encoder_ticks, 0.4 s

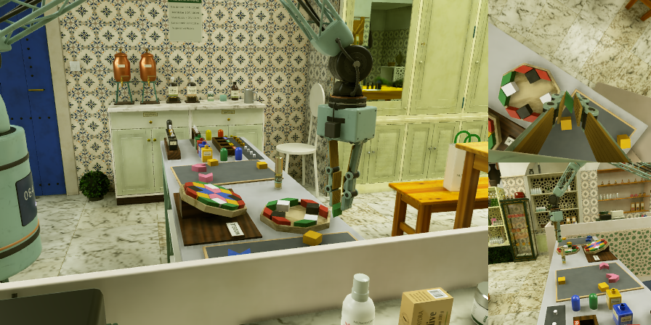R joints 12 57 83 0 40 -37, 919 -196 844, 1 -1 -100, 42 -91 1, 23. Torso joints 165. Camera 449 -1046 1204, 23 93 -27, 97 -24 1
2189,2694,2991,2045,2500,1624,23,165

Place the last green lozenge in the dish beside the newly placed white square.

2156,2695,3021,2048,2479,1743,0,165
